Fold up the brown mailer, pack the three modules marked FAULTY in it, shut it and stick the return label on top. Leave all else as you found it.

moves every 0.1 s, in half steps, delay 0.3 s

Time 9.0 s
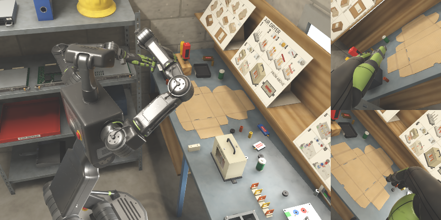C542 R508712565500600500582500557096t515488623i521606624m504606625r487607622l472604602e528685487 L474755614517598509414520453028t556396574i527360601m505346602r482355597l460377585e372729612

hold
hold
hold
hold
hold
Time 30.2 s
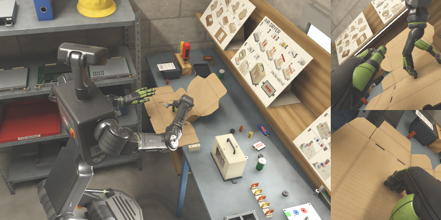C542 R535813588500600502477498597079t515499624i521593626m504592625r488595622l473595607e519770493 L487800593566571527435571473029t555396574i527357597m505347602r483358602l461377585e365782587

Rt500501500
Rt500502500m500506501
hold
Rt500503501m500507502 L504500501
Rm500508502
Rt501503501 L504502501
Rt501504500m499509501
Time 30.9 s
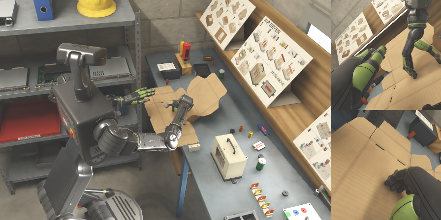C542 R534813588500600502477499597080t515498624i521594625m504591624r488595622l473595607e519770494 L487800593566570527435571473029t555396574i527357597m505347602r483358602l461377585e365782587

Rm499509501
Rm499510501 Lr500499499
Rm499510502 Lt506504502i499502503m500500501
Rm499510502 Lt521524515i498511512m500508508r500498497l500501501
Lt519553533i496520518m500524517r502511508l502503504
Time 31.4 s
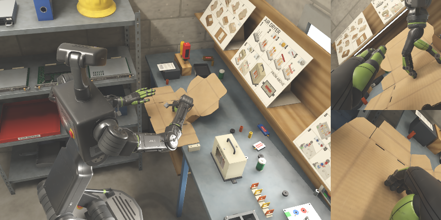C542 R534813588500600502477498597080t515499624i521594625m504592625r488595622l473595607e519770494 L487800593566570527435571473029t555396574i527357597m505347602r483358602l461377585e365782587

R500528494m499511502 Lt492579544i496528520m499533518r503521515l506509510
Lt447588534i497526515m499530512r503525515l509515514
Rm499512501 Lt448562516m500520506l508512511
Rt500503501 Lt462529502m500513502r502515506
Lt484514497m500507501l502504503
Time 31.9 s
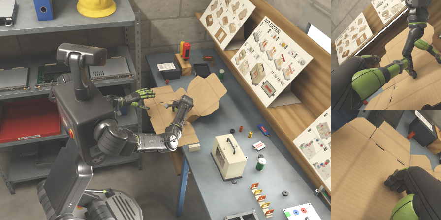C542 R535813588500600502477498597079t515499624i521594625m504593625r488595622l473595607e519770493 L487800592566570527435571473049t576433599i524372612m504364616r484365608l462379588e365782587

Lt492507498l501502502
Rm499513501 Ll501500500
Rt501503501
Rm499513500 Lt499498500i499504501m500503500r500503500l500501501
Rm499513500 L503506501t500489501i499518502m500512500r500512500l501509505
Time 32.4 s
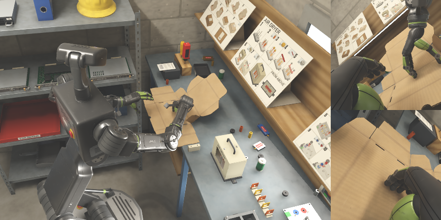C542 R535813588500600502477498597079t515500624i521594625m504593625r488595622l473595607e519770493 L487800593566570527435571473096t517511624i522393624m504394625r488393622l471395602e365782587

L503516501t500486501m500512500
Rt500502500i500498500m500505500 L503522501501502502500t500486500i500513500m500512500r500511500l501510504
Rt500507501i500496501m500499500 L503522501t500489500i500504500m500512500r500512500l500510503
Rt500512501i500493501m500497500 L503520501i500504500m500505500r500505500l500505502
Rm500497501 L503522501m500505500r500505500l499502500
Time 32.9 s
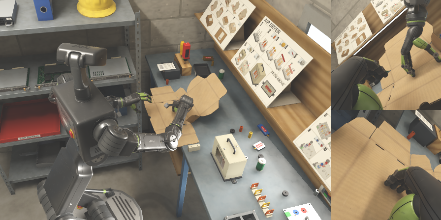C542 R535813588500600502477498597081t515499625i521594625m504597625r488595622l473595607e519770494 L488802593566571527435571474077t515500624i521410626m504405625r488404622l473405607e365783586

Ri500496501 L502520499t500494500i500503500m500499500
Rt501512501 L503522501t500499500i500501500m500501500r500501500l500499499
L503522501m500501500r500501500l500499500
Rt500512500i500496500 L502522499500502500500m500502500
Rt500512501 L502520499e500506489
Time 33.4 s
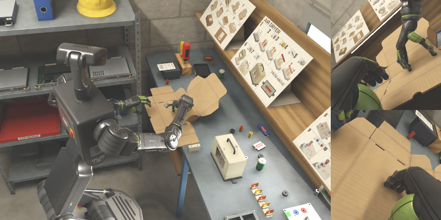C542 R534813588500600502477498597080t515499625i521591626m504596625r488595622l473595607e519770494 L488808593566571526434571474059t515489624i521416626m504414625r488414622l472414609e365786582

Rt500510501i500497500 L503520501
Rt500507500i500499500 L514518503
Rt500504500i500501500 L526518508
Rt500502500 L543506512
Rt500501500i500502500 L555490516
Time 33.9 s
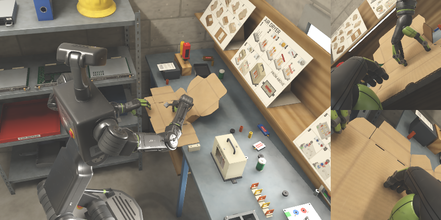C542 R534813588500600501477499597076t515502625i521590626m503595625r488595622l473595607e519770494 L488814593566571526434571475059t515490624i521416626m504415625r488415622l473413610e365788578

L549466512
Rt499500500i500503500 L531446508
L526438508499500503500
Rt499499500 L535436509496502508500
Rt500499500m501499500 L550442514495502515500t500493501
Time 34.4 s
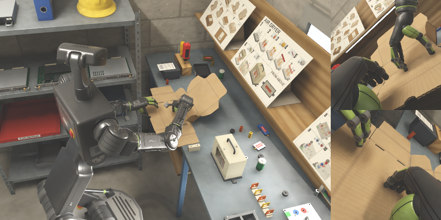C542 R534813588500600502477498597076t516502624i521590626m504595625r488595622l473595607e519770494 L499811596566571526434571475061t515492624i521416626m504416625r488415622l473413610e375791583

L564456517491500522500t500491501
L573474520490500525500t501489501
L575492520490502525500t501486501
L571510519491502522500t502486500e583476525
L561522516494500519500t503488500
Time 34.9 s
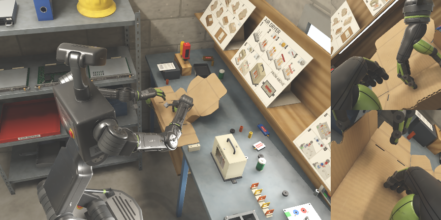C542 R534813588500600502477498597076t515502624i520590626m504594625r488595622l473595607e519770494 L510798600555581522425559471068t514499624i521416626m504416625r488415622l473413610e389782601

L538516512496500512500t503489500
L510500505t503490500
L477478506498498505500
L446452515495494510500
L444442533493490515500
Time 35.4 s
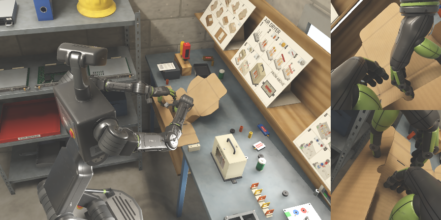C542 R534813588500600502477498597076t516502624i521590626m504594625r488595622l473595607e519770494 L523801604540590516416543468059t515490625i521416626m504416625r488415622l473413610e409776607

L461450550492486518500t500498500
L498468566493484515500t499502500
L536488576494482513500t499506500
L558504579493482511500t499507500
L566510578495484508500t499505500
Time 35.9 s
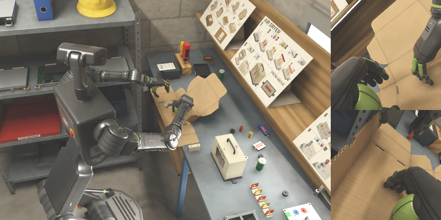C542 R534813588500600502477498597076t515502624i521590626m504594625r488595622l473595607e519770494 L511789613528595514414531459052t517483625i521416626m504416625r488415622l473413610e404767613

L569518575496488506500e576486492
L573526567496492501500
L575534562495496498500
L572540553496500495500
L551530535499500496500
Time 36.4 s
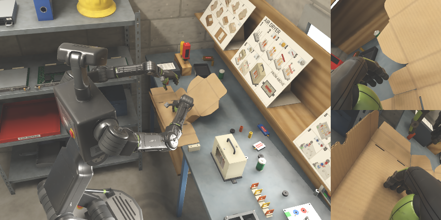C542 R534813588500600502477498597076t516502624i521590626m504594625r488595622l473595607e519770494 L527792634518598510419521445059t515490625i521416626m504416625r488415622l473413610e422763613

hold
L503502501
hold
hold
hold
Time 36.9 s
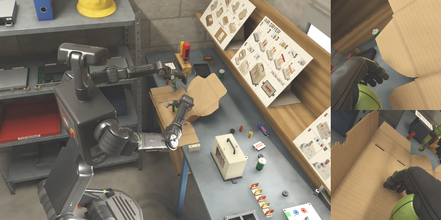C542 R534813588499600502477498597076t516502624i521590626m504594625r488595622l473595607e519770494 L540799644520598507420520444060t515490625i521416626m504416625r488415622l473413610e438761607

L509534497
L511564494
L482546481
L449506470499500498500
L430486464
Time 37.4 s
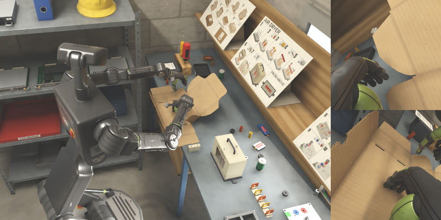C542 R534813588500600502477498597076t516502624i521590626m504594625r488595622l473595607e519770494 L541804644520598507420520444060t515490625i521416626m504416625r488415622l473413610e438762606

L426486454e419512523
L440492441
L462494429i501505500
L498496422
L528500424i501504500
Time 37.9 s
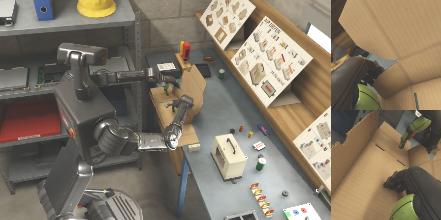C542 R534813588500600502477498597076t516502624i521590626m504594625r488595622l473595607e519770494 L526805634521597508420522444061t515490625i520413625m504416625r488415622l473413610e423768609

L552512439
L564522458i501502500
L543516478
L510496492501502502500i501500500
L478458497497510510500i500499500
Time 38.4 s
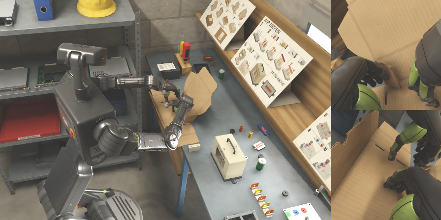C542 R534813588500600502477498597076t516502624i521590626m504594625r488595622l473595607e519770494 L531807616521598507420521444059t515491625i521418625m504416625r488415622l473413610e424773606

L460426495495520515500i500498500e483452542
L463422496497526516500
L472436499502528516500i500498500
L488458502505530515500
L500478506510532511500
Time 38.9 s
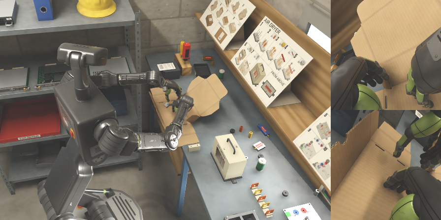C542 R534813588500600502477498597076t516502624i521590626m504594625r488595622l473595607e519770494 L530800614515599504415515450059t515491625i522418625m504416625r488415622l473413610e427769608

L508494510512530510500
L512498510513532508500
L514500510515532507500
L515502512515532507500
L515502512515532507500
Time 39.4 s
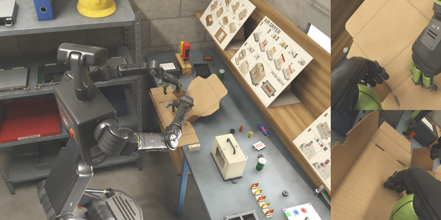C542 R534813588500600502477498597076t516502624i521590626m504594625r488595622l473595607e519770494 L527790616503600509402505479060t515491625i522416625m504416625r488415622l473413610e428760612

L513502512515532507500
L512502510515532507500
L514500510515532507500
L514502510515532507500
L512502510515532507500
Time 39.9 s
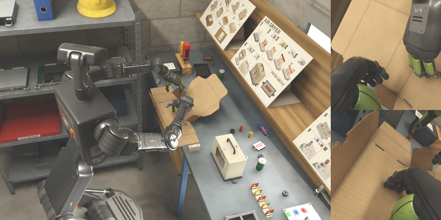C542 R534813588499600502477498597076t516502624i521590626m504594625r488595622l473595607e519770494 L530791620501597523401498511060t515491625i522416625m504416625r488415622l473413610e432756612

L512504510515532507500
L513502512515532507500
L512502510515532507500
L512502510515532507500
L512502510515532507500
